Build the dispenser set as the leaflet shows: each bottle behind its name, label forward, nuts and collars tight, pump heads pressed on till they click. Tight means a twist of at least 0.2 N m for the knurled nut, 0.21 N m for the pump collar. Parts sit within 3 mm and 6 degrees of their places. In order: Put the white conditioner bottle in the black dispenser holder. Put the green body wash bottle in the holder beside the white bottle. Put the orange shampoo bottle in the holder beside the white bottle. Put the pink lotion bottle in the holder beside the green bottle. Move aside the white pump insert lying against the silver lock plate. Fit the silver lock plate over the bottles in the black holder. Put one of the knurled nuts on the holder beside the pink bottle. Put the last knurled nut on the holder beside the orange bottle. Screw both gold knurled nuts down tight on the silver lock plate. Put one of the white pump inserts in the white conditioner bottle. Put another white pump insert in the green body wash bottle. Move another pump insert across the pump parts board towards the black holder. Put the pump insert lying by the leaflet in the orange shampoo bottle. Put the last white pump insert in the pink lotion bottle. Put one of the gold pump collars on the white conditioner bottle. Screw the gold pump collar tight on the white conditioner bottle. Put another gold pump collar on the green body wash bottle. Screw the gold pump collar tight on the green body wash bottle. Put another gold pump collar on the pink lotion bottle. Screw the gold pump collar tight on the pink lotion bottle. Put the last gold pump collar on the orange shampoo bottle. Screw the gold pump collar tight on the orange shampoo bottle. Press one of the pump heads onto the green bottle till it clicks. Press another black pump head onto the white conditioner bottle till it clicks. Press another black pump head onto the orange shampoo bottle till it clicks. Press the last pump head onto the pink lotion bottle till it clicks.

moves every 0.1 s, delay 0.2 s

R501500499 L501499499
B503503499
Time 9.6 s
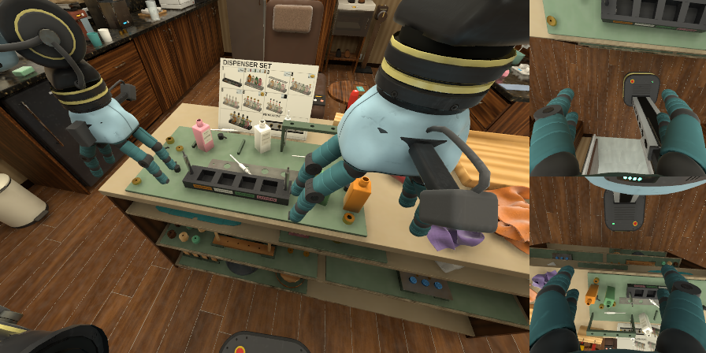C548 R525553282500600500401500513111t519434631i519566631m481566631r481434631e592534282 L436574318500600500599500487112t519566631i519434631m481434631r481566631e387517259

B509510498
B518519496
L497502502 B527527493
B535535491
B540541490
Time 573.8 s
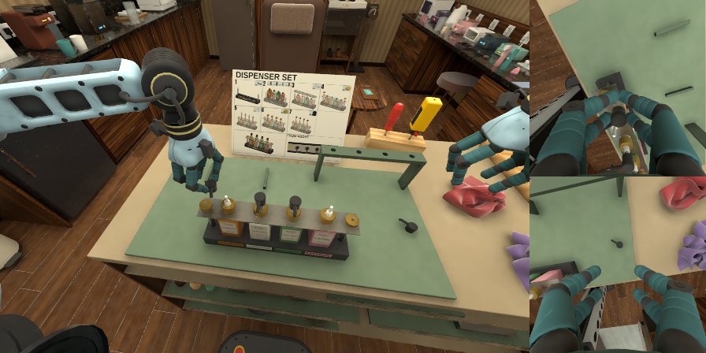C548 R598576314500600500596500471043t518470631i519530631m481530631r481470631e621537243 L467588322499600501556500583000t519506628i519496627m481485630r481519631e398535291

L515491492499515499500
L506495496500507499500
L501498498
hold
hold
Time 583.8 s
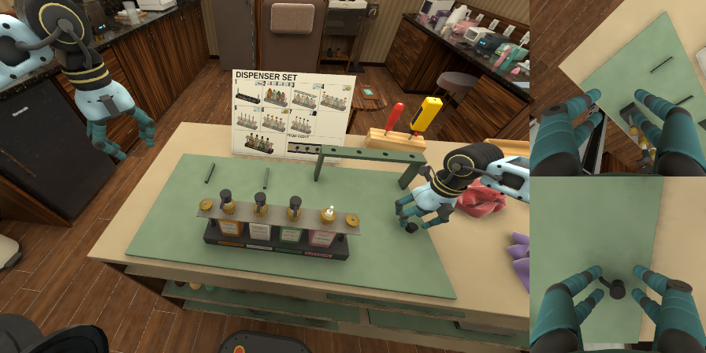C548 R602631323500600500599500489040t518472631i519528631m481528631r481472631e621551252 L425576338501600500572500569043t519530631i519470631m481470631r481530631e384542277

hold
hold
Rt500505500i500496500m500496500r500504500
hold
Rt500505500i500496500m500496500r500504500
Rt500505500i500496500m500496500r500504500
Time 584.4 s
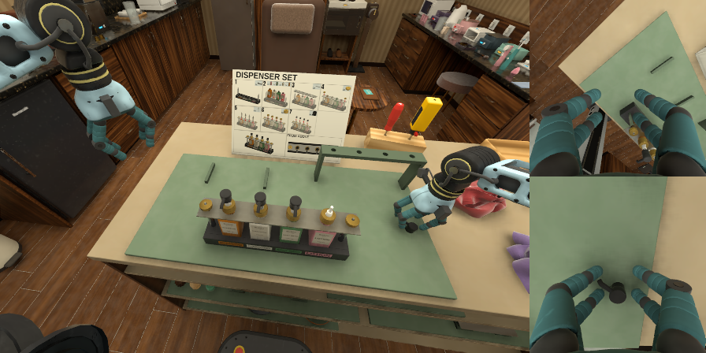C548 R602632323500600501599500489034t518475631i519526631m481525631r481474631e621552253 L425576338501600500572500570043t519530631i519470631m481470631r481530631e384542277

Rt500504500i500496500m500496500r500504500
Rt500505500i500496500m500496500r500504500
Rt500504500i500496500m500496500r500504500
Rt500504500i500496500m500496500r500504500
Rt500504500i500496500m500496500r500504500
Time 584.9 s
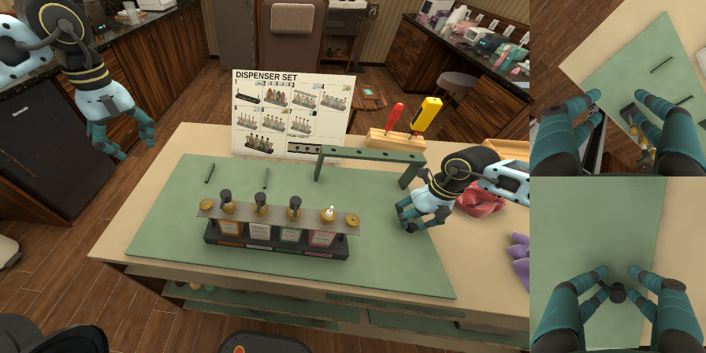C548 R602632323500600501599500489021t518482631i519520631m481520631r481480631e621552253 L425576338501600500572500569043t519530631i519470631m481470631r481530631e384542277

Rt500504500i500496500m500501500r500499500
Rt500504500i500496500
Rt500504500i500496500m500501500
Ri500496500
R500500499500499500500i500496500
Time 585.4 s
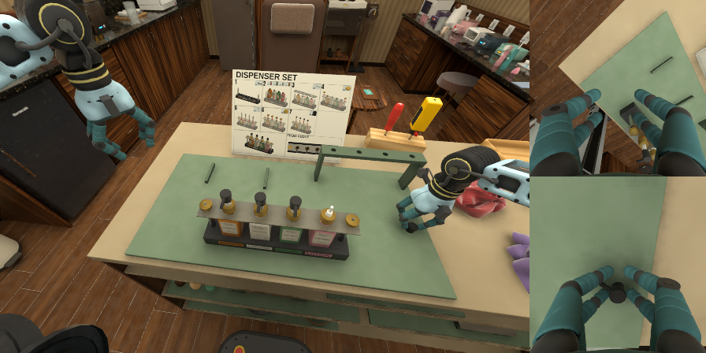C548 R602632323500600501599500489009t518488631i519514631m481520631r481480631e621552253 L425576338501600500572500570043t519530631i519470631m481470631r481530631e384542277

Rt500501499i500498499m500497499r500503499
R499499499t500507497i500491496m500488496r500512496
R498489498500499500500t500500501i500499500m500496500r500504500
R495477498500497500500t500502500i500496499m500495499r500505499
R483464495500486500500t500507497i500489495m500485495r500515495
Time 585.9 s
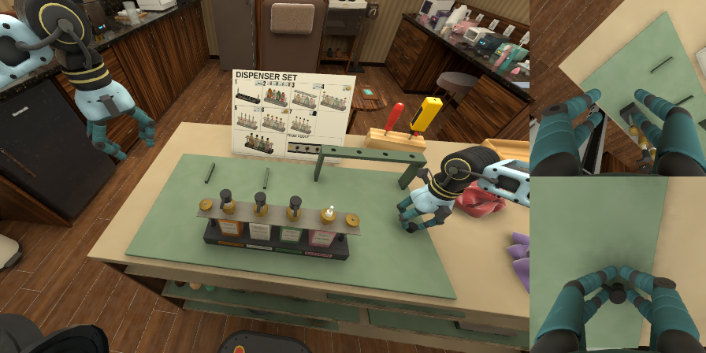C548 R602630323500600500600500491000t518492630i519508629m481519631r481481631e621551252 L425576338501600500572500569043t519530631i519470631m481470631r481530631e384542277

R469456492500473500500t500514492i500479488m500475488r500525488
R457453489500462500500m500475488r500525488e498484500
R451453488499457500500e496482504
R449455487499455500500e493481509
R448458486499454500500
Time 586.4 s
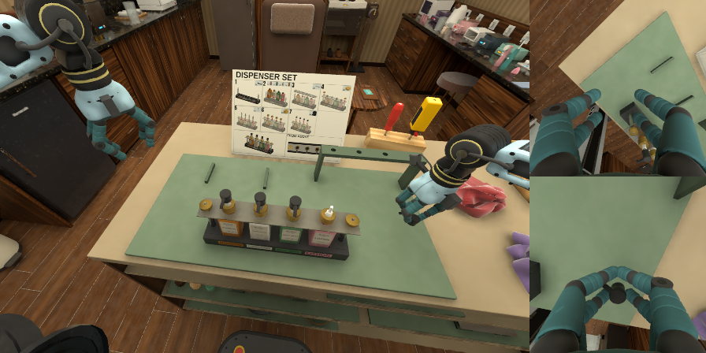C548 R589614320500600501596500528000t518495629i519505628m481517630r481483630e621546251 L425576338501600500572500569043t519530631i519470631m481470631r481530631e384542277

R448461486499453500500
R448464486499453500500
R448468486499453501500
R448471487499454501500
R448475486499454501500e480482523
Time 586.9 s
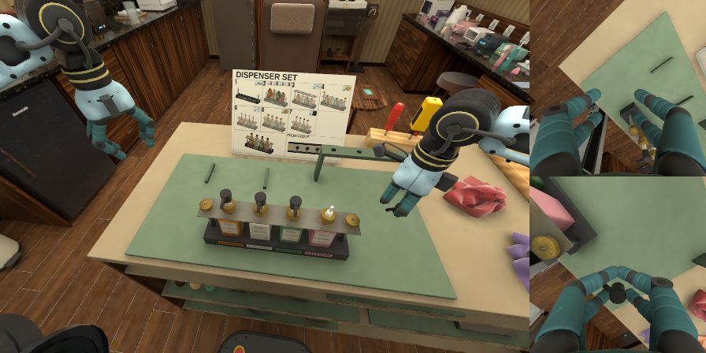C548 R568597315501600501557499582000t518495629i519505628m481517630r481483630e617539256 L425576338501600500572500570043t519530631i519470631m481470631r481530631e384542277

R448477487499454501500
R448480486499453501500
R448482486499453501500
R451484487499455501500
R454486488499459501500e474489523
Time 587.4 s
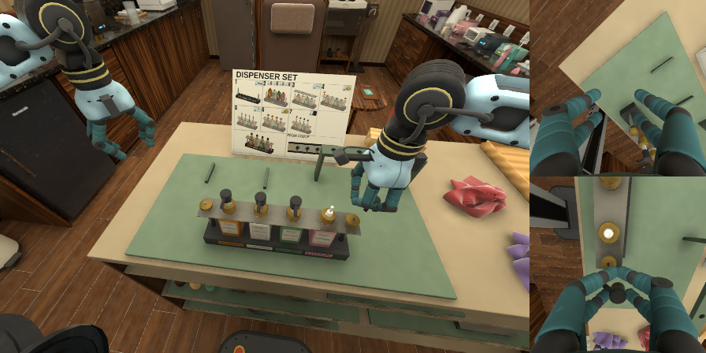C548 R546588310500600500492500600000t518495629i519505628m481517630r481483630e609533266 L425576338501600500572500569043t519530631i519470631m481470631r481530631e384542277

R462489490500466501500
R471492492500474501500
R482495494500484501500
R492498496500492501500
R498499498
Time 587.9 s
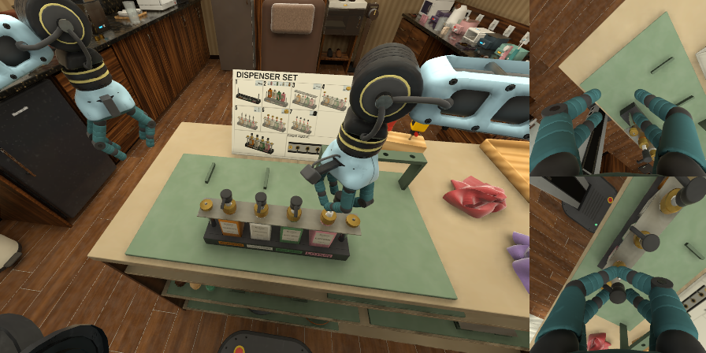C548 R531584306500600500448500585000t518495629i519505628m481517630r481483630e600529274 L426576338501600500572499569043t519530631i519470631m481470631r481530631e384542277

hold
hold
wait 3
R502500499
hold
hold
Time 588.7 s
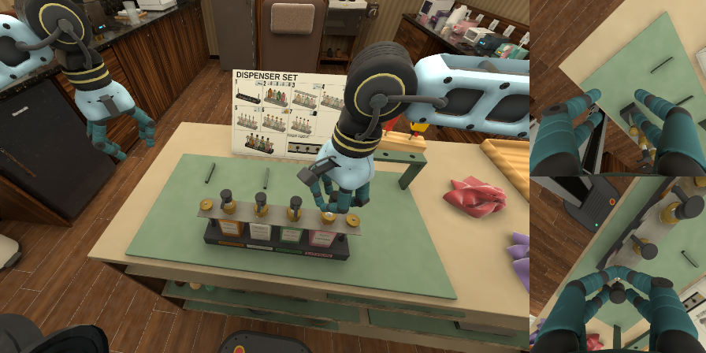C548 R530583306500600500446500584000t518495629i519505628m481517630r481483630e600529274 L425576338501600500572499570043t519530631i519470631m481470631r481530631e384542277

hold
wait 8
R501504498501498497500
R500508497503497495500
R500510497
R500510497
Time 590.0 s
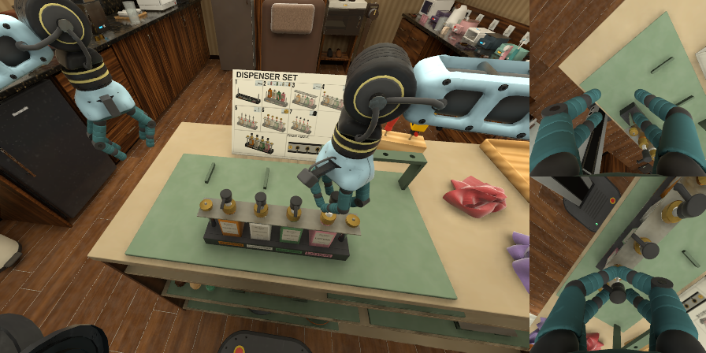C548 R530585306503600502444501583000t518495629i519505628m481517630r481483630e599529274 L425576338501600500572499570043t519530631i519470631m481470631r481530631e384542277

R501507498501499499500
R501503498
hold
hold
hold
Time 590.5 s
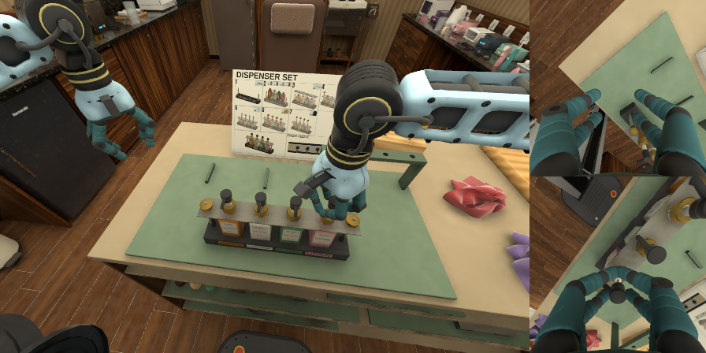C548 R530587305505600503443500582000t518495629i519505628m481517630r481483630e598530275 L425576338501600500572499569043t519530631i519470631m481470631r481530631e384542277

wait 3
R501500499
R501500499501501500500
R501501499
R501502499
R501503499
R501503499
R500503498
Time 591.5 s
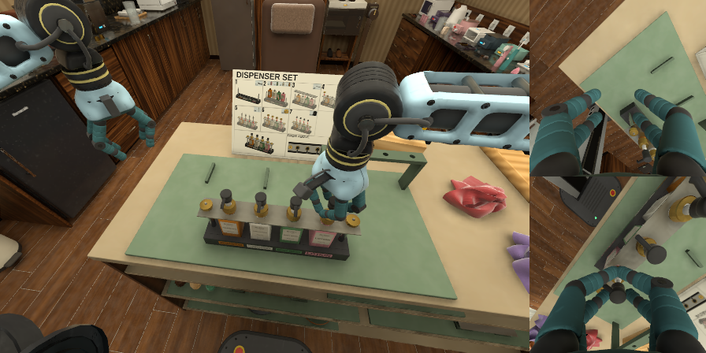C548 R530588306505600504444500583000t518495629i519505628m481517630r481483630e598530275 L425576338501600500572499570043t519530631i519470631m481470631r481530631e384542277

R500503498
R500503498
R501503499
R501503499
hold
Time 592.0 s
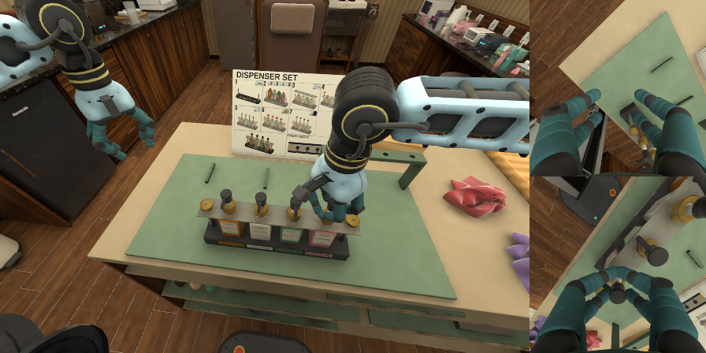C548 R530589305505600504444500583000t518495629i519505628m481517630r481483630e598530275 L426576338501600500572499569043t519530631i519470631m481470631r481530631e384542277

R501502499
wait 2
Rt500513492i500479487m500473486r500527486
R501502499t500516490i500475483m500468482r500532482
Rt500517489i500474482m500467481r500533481
R501503499t500518489i500473481m500466480r500534480
R501504499i500472480m500465479r500535479
R501505499t500519488m500464478
R501506499
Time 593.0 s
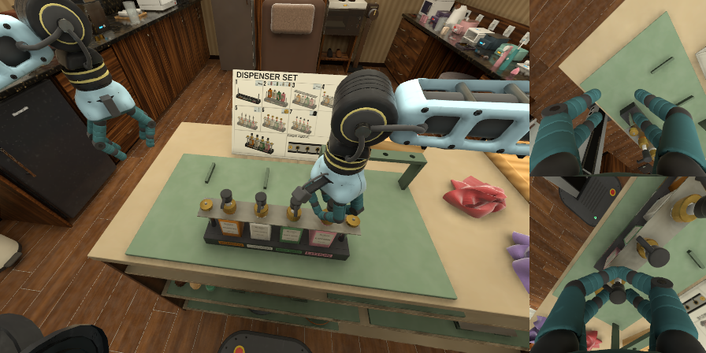C548 R530590306505600504444500583000t518495628i519505628m481517630r481483630e598531276 L426576338501600500572499570043t519530631i519470631m481470631r481530631e384542277

R501507499m500465478
R501507499
R501507499i500472479r500535478
R501506499m500465478
R501504499i500471479r500536478
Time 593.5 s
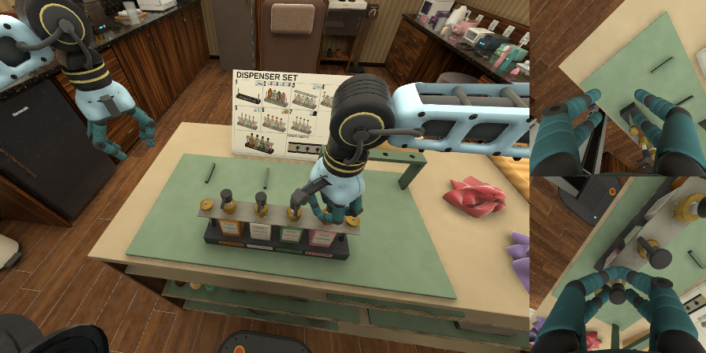C548 R530591306505600504444500583000t518495628i519505628m481517630r481483630e598531276 L426576338501600500572499570043t519530631i519470631m481470631r481530631e384542277

R501503499499500501500m500464478r500536478
Ri500471478m500464477
Rr500536477
Rt500520487
hold
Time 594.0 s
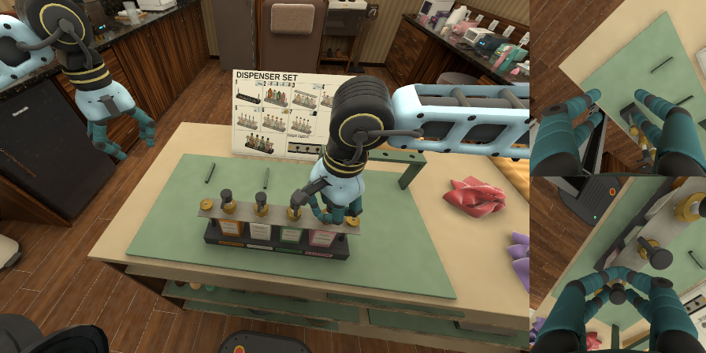C548 R530591306505600504444500583000t518495628i519505628m481517630r481483630e598531276 L426576338501600500572499570043t519530631i519470631m481470631r481530631e384542277

hold
R501500499500500500500
hold
hold
hold
R501500499
R501500499500500500500
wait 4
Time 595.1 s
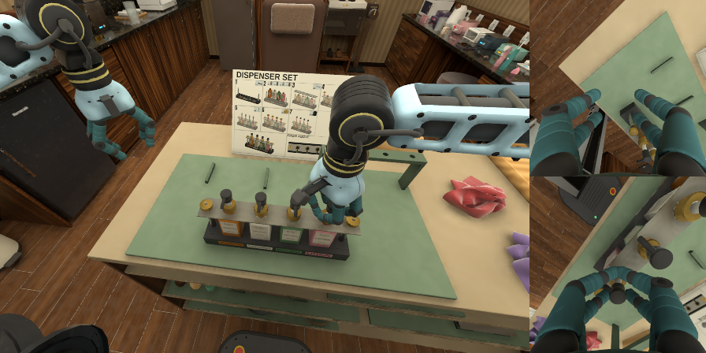C548 R530591306506600504444500583000t518495628i519505628m481517630r481483630e598531276 L426576338501600500572499570043t519530631i519470631m481470631r481530631e384542277

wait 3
R501501499t500518489i500473480m500465479r500535479
R501503498499499501500t500506495i500486491m500477489r500522489
Rt500489501i500508501m500497498r500503498
Rt500481503i500520504m500508501r500493501
Rt500483503i500520504m500509501r500492501
R501502499m500508502r500491502
Rm500504501r500496501
Rm500501500
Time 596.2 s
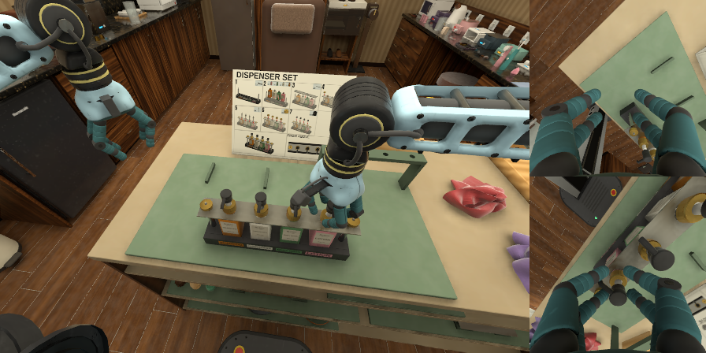C548 R530592305505600503443500582027t518477631i519521631m481524631r481477630e598532276 L425576338501600500572499570043t519530631i519470631m481470631r481530631e384542277

Rm500499500r500501500
hold
R501493499
R501482498
R509472499501506501500
R525467501501517501500
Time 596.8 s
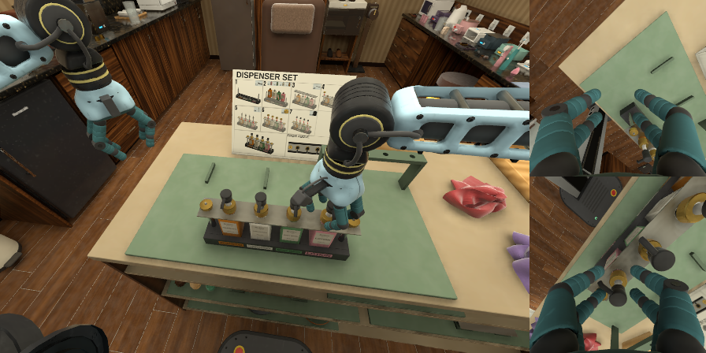C548 R530590305505600503443500582033t518475631i519524631m481525631r481475631e599531275 L425576338501600500572499570043t519530631i519470631m481470631r481530631e384542277

R543471504501529501500
R557480506501538502500e532502466
R565489507501543502500e533507463
R568494508500545502500e531511463
R569495508500546501500e527513465
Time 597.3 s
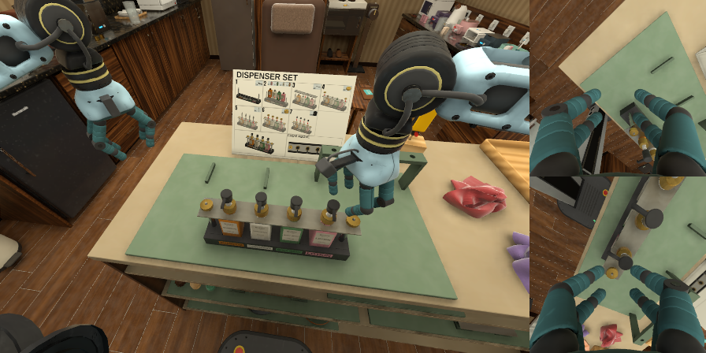C548 R547580308503600503480498598033t518475631i519524631m481525631r481475631e609531264 L426576338501600500572499569043t519530631i519470631m481470631r481530631e384542277

R569495508500546501500e523514468
R569495508500546500500e519514471
R569496508500546501500e516513473
R567496507500544500500
R562496507500542500500
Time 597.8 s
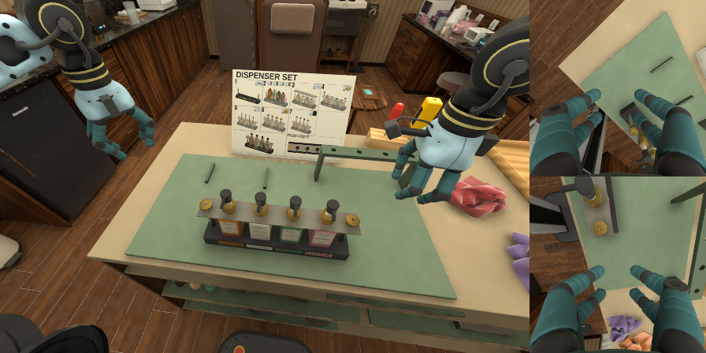C548 R576577312501600501545499589033t518475631i519524631m481525631r481475631e619537250 L425576338501600500572499570043t519530631i519470631m481470631r481530631e384542277

R553497506499536500500
R542497504499529500500
R529498503500520499500
R516499501
hold
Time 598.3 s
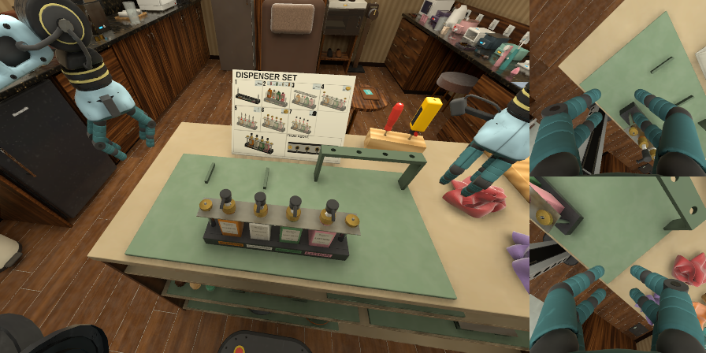C548 R597576314499600500582501557033t518475631i519524631m481525631r481475631e622540244 L425576338501600500572499570043t519530631i519470631m481470631r481530631e384542277

R502500499500501499500
hold
hold
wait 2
R499499499
R498499499
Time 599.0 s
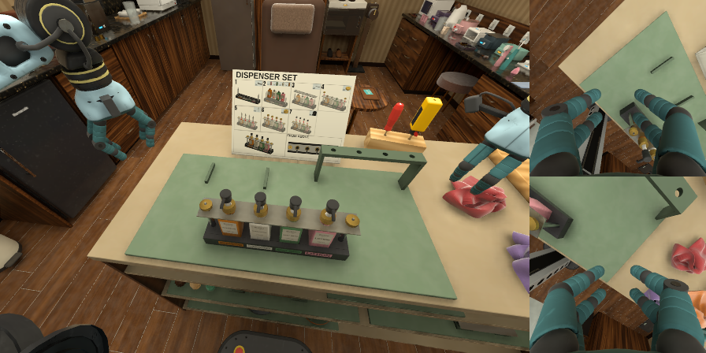C548 R599576314501600500585500553033t518475631i519524631m481525631r481475631e622540244 L425576338501600500572500570043t519530631i519470631m481470631r481530631e384542277

hold
hold
hold
hold
hold
hold
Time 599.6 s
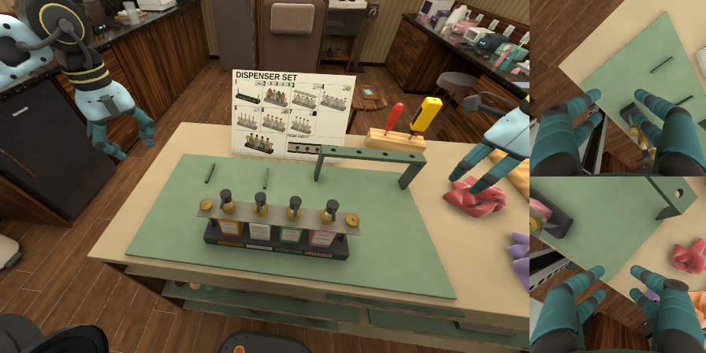C548 R598576315501600500584499553033t518475631i519524631m481525631r481475631e622540244 L425576338501600500572500569043t519530631i519470631m481470631r481530631e384542277

hold
hold
hold
hold
hold
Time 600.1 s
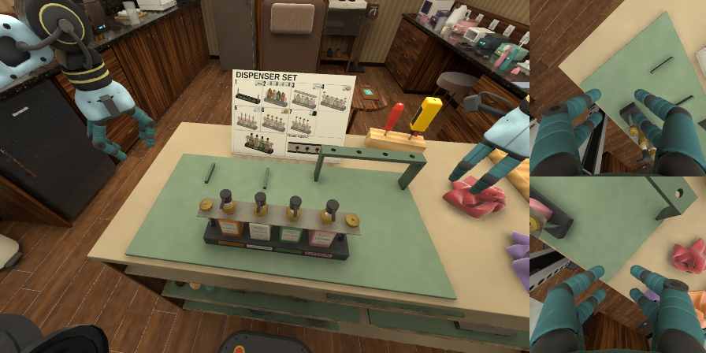C548 R598576315501600500584499553033t518475631i519524631m481525631r481475631e622540244 L425576338501600500572500570043t519530631i519470631m481470631r481530631e384542277

done
